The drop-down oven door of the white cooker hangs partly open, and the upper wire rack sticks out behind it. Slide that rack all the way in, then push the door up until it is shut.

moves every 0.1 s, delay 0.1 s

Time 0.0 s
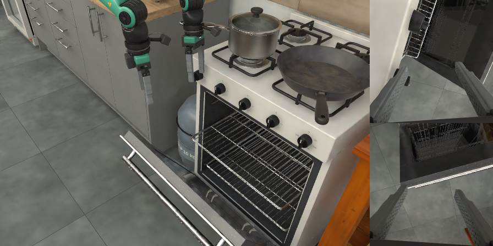C541 R468646451508600496533494406080e423544474 L508654490508598480457485411080e487546538

hold
B502498502
B506492509
B512484518
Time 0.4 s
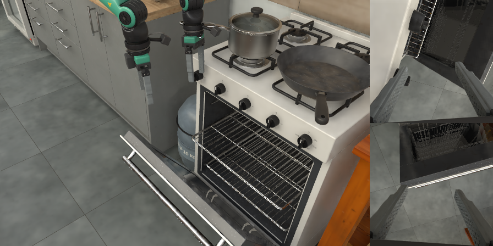C541 R468646451508600496533494406080e423544474 L508654490508598480457485411080e487546537

B518475528
B525467536
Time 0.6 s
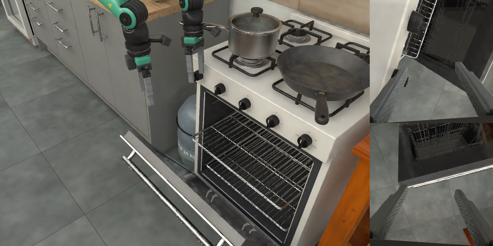C541 R469646448508600497535494406080e423544470 L508654489508598480459485410080e486546535

B531460544
B536454551
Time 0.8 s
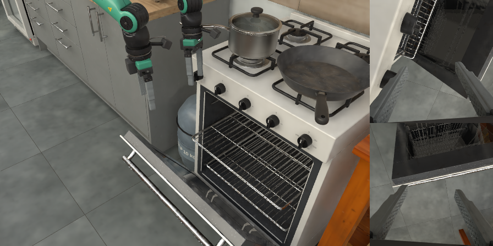C541 R470646442508600497539494408080e424544462 L507654484509598480463485408080e483546530

B539449557
B543446561
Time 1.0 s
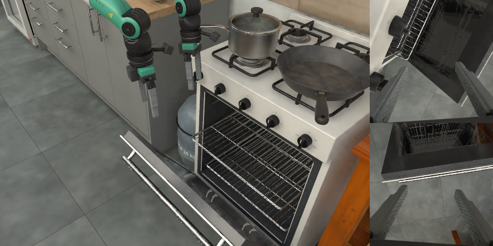C541 R473646432508600497546494411080e425544449 L507654477510598481469485406080e479546521

B545444564
B547442565
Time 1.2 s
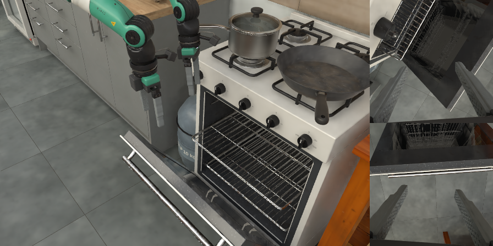C541 R476646422508600498553494415080e427544435 L506654469512598482478485404080e475546511

B546442566
B545443564
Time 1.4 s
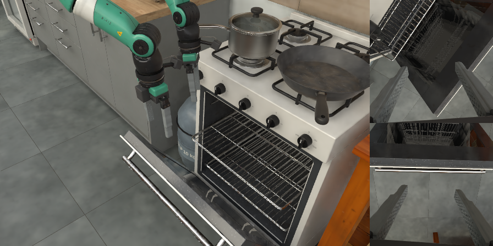C541 R481646410508600499560494421080e431544419 L507654461513598483486485402080e472546499

B543446562
B540449557
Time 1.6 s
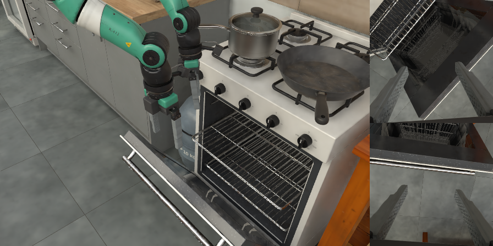C541 R487646400508600500567494426080e437544403 L508654452515598484495485401080e470546487

B537454552
B532460545
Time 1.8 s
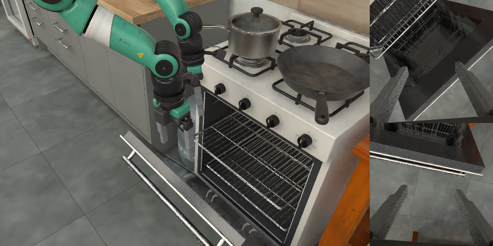C541 R494646390508600500573494432080e443544390 L510654444516598485504485401080e469546476

B526466538
B519474530
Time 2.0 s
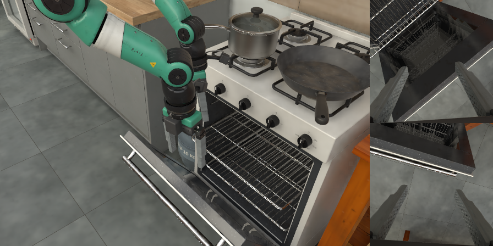C541 R500646383508600501578494437080e449544380 L513654438517598487510485402080e470546468

B513482521
B507491511
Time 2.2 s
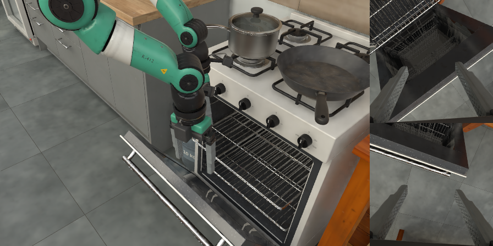C541 R504646379508600501580494441080e453544373 L514654434518598487515485402080e470546462

hold
hold
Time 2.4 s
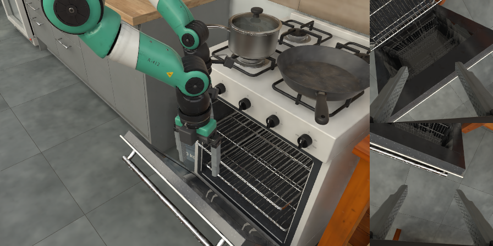C541 R506646377508600501582494442080e455544370 L515654433518598488517485403080e470546459

hold
hold
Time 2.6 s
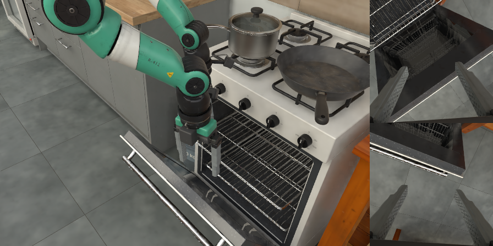C541 R505646378508600502582494442080e455544370 L515654433518598488516485403080e470546459

R499500500 L500500501500499500500
R495502503499497499500 L502499506499493500500
